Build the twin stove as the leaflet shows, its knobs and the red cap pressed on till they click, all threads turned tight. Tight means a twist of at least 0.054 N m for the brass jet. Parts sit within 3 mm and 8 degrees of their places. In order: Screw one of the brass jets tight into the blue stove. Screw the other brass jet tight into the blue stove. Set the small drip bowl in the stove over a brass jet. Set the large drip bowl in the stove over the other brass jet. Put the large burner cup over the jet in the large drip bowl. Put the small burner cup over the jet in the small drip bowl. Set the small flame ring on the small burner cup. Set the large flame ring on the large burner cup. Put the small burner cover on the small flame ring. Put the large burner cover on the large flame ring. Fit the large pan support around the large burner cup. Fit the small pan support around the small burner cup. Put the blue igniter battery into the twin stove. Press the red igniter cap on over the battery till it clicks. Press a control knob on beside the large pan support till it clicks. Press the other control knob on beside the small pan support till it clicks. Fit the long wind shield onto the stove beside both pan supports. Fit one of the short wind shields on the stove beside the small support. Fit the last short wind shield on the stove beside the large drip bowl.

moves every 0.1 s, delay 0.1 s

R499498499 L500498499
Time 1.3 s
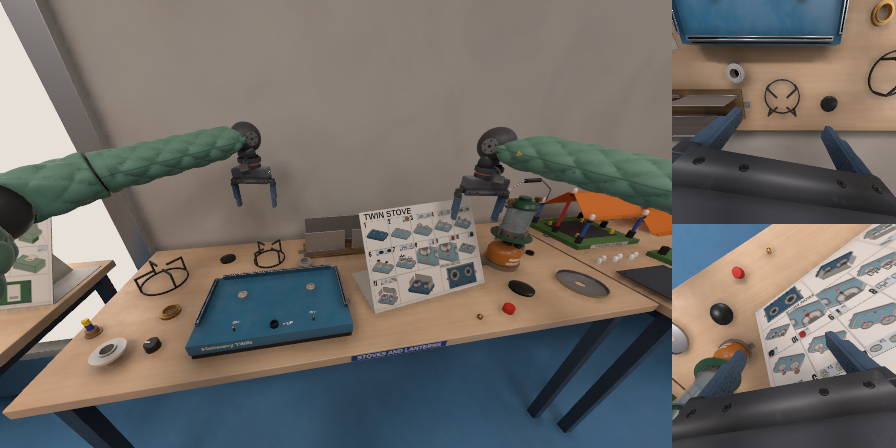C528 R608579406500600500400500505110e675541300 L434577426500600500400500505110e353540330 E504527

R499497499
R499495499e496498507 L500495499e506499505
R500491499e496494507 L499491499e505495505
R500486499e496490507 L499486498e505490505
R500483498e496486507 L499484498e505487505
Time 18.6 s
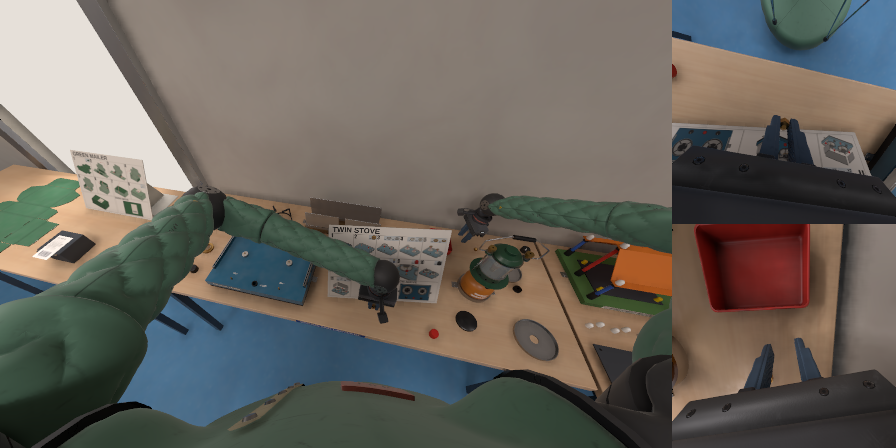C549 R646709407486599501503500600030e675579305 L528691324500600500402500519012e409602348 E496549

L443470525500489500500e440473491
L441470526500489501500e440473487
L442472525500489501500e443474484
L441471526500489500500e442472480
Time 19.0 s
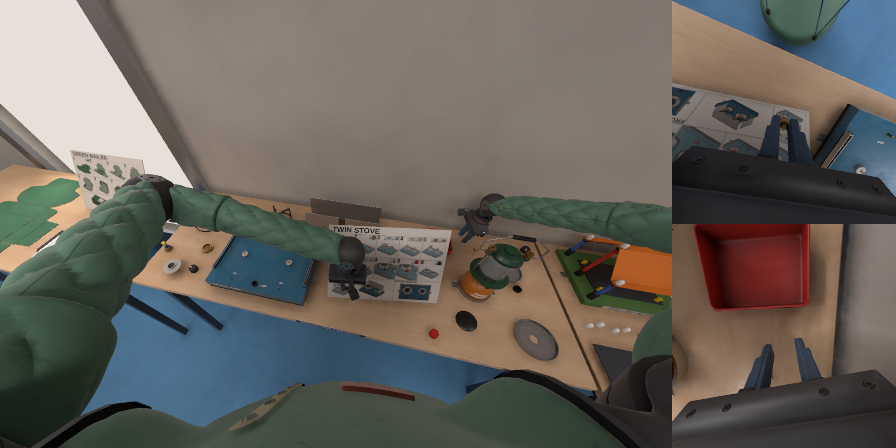C550 R646709407486599501503500600030e675579305 L504679335500600500400500503012e383590343 E496549

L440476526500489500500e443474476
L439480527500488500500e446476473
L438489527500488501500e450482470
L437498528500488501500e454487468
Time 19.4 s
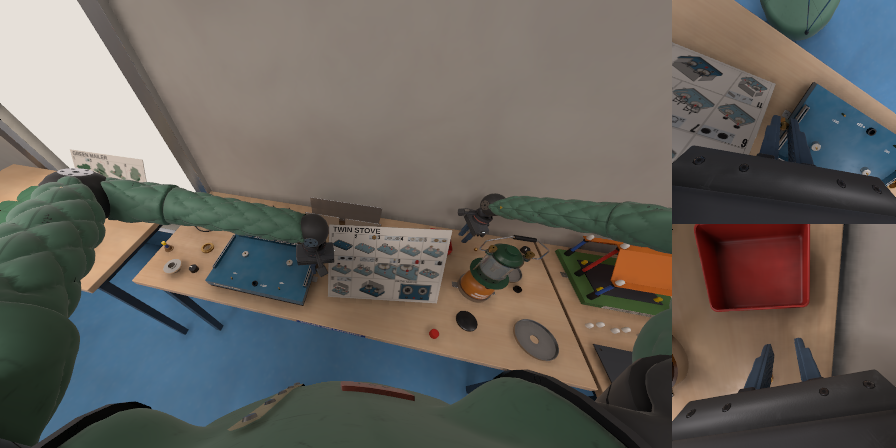C549 R647709407486599501503500600030e676579305 L483671344500600500401500488012e365582334 E496549

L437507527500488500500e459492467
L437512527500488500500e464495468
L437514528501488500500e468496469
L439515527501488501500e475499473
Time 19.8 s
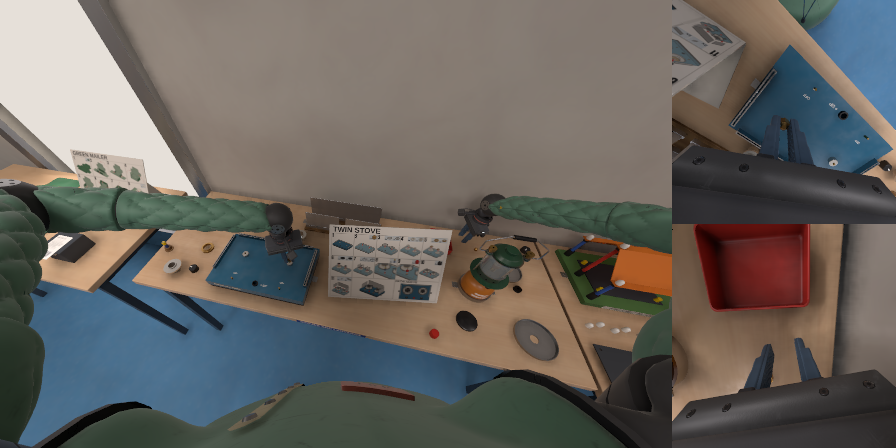C549 R647709407486599501503500600030e676580305 L457675356500600499404500472012e346577319 E496549

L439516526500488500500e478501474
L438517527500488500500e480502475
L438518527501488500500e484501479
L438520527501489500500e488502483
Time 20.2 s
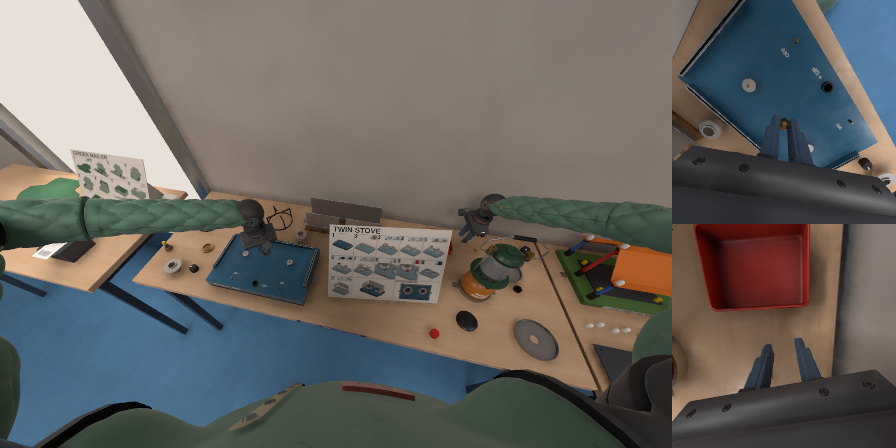C549 R647709407486599501503500600030e676580305 L432682367500600499410500455012e335576306 E496549

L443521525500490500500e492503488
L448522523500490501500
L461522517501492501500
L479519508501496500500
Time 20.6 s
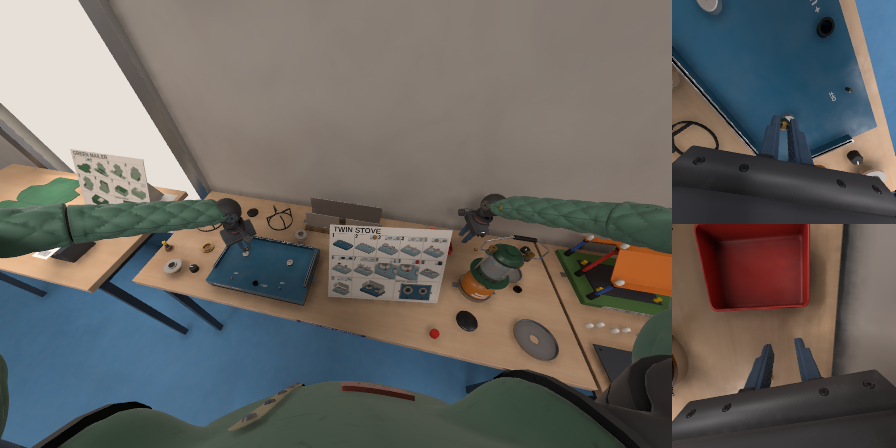C549 R647709407486599501503500600030e677580305 L410691378499600499418499443012e331577299 E496549

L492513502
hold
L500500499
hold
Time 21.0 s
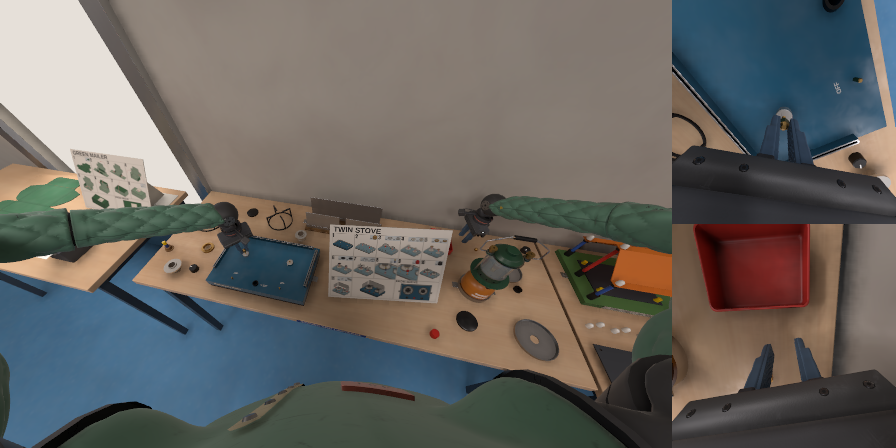C549 R647709407486599501503500600030e677580305 L407696379500600500419500441012e330579298 E496549

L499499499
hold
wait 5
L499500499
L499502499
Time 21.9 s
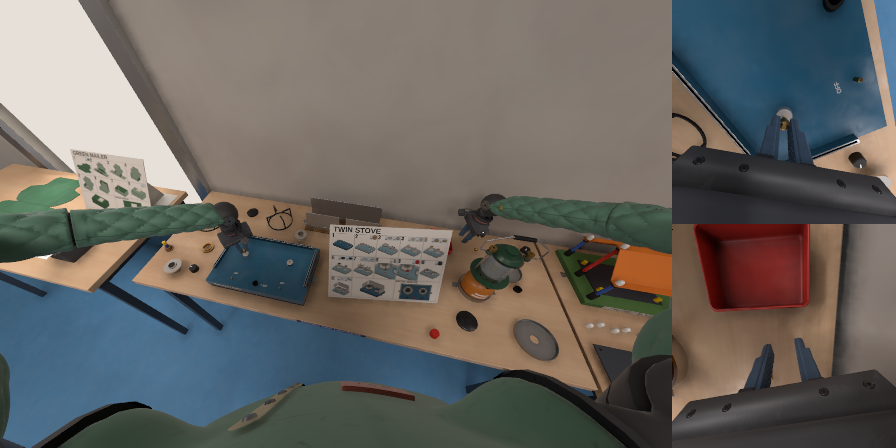C549 R647709407486599501503500600030e676580305 L407696379500600500419500441012e330579298 E496549

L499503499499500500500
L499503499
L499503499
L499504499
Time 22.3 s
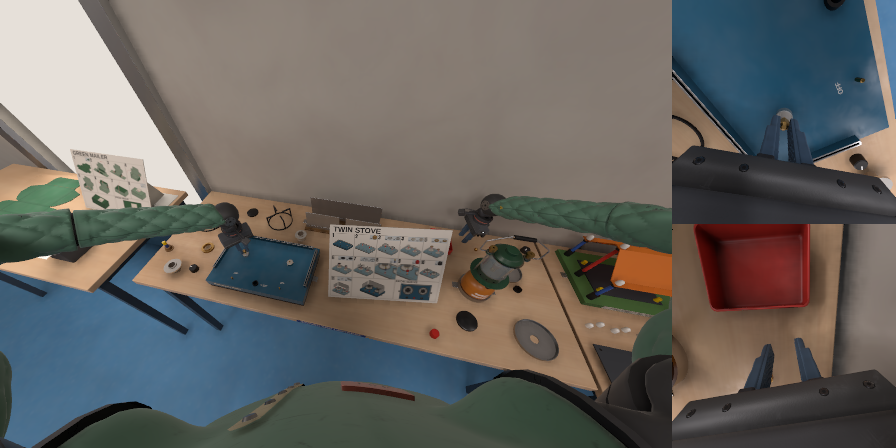C549 R647709407486599501503500600030e676580305 L407698379500600499419499441012e331580298 E496549

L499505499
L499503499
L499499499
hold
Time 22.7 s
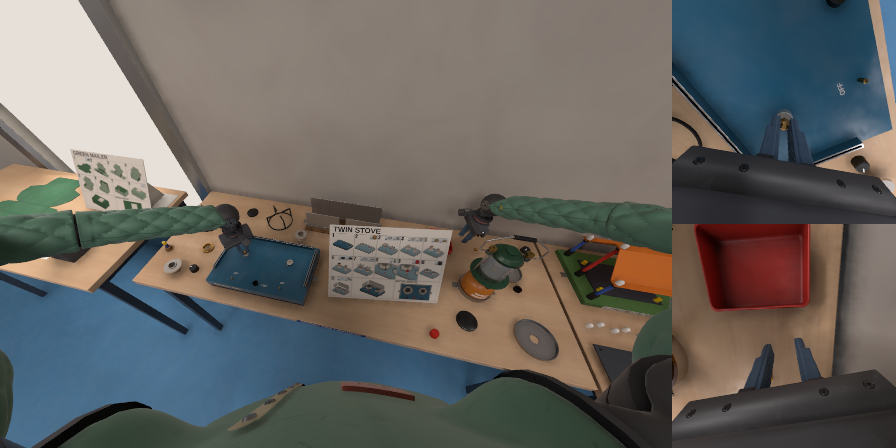C549 R647709407486599501503500600030e676580305 L406699379500600499419499441012e331581299 E496549

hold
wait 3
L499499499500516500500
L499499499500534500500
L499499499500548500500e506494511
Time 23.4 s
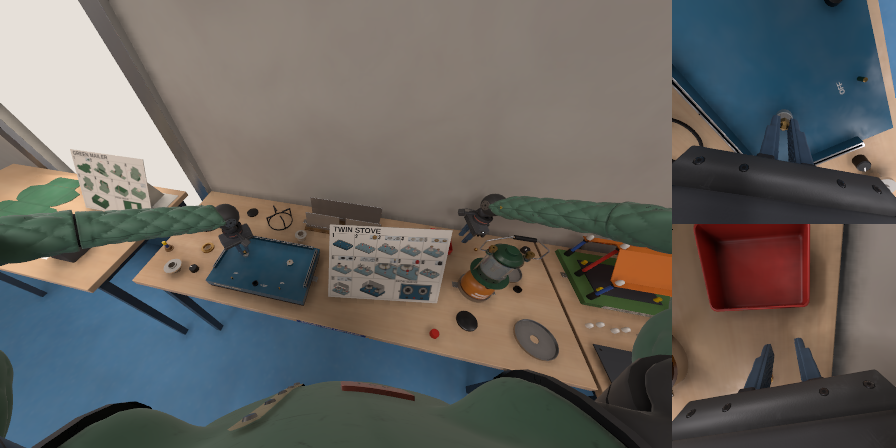C549 R647709407486599501503500600030e676580305 L407699379500600499411499454012e331581299 E496549

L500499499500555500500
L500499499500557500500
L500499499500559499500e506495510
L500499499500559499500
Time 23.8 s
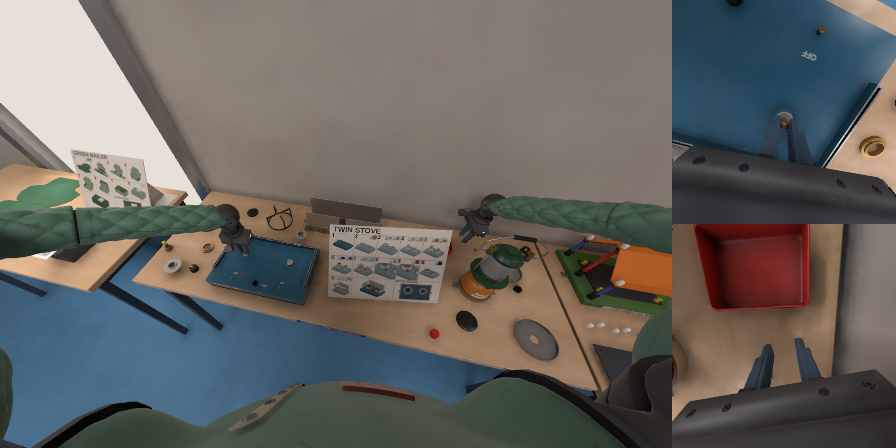C549 R647709407486599501503500600030e676580305 L407699379499600499404499529012e332577301 E496549

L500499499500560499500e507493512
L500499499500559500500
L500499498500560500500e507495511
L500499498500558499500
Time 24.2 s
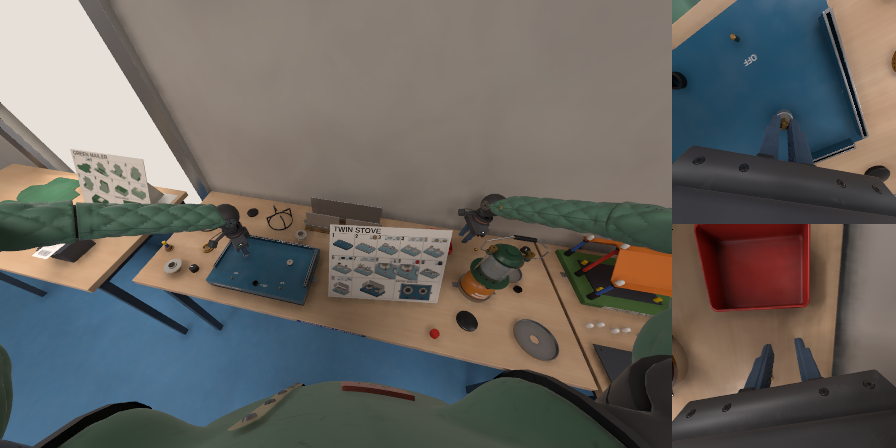C549 R647709407486599501503500600030e677580305 L407699379499600500459500591012e333574303 E496549

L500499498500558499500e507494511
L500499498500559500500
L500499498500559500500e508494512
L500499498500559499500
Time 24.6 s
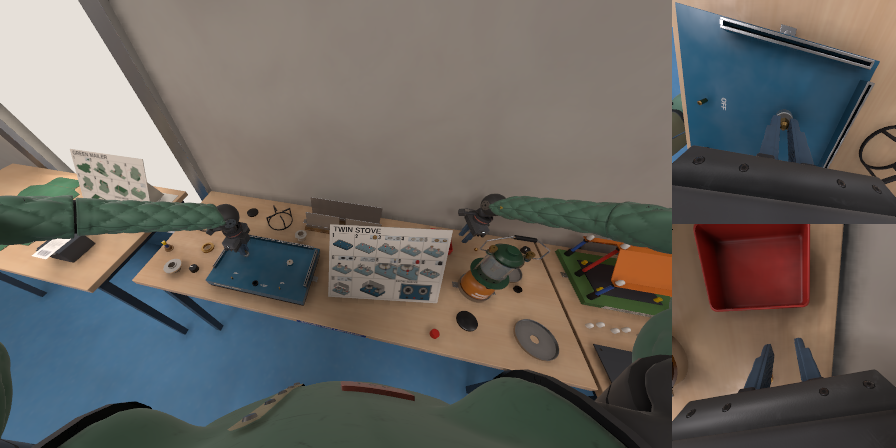C549 R647709407486599501503500600030e677580305 L407699379499600500540501592012e334570305 E496549

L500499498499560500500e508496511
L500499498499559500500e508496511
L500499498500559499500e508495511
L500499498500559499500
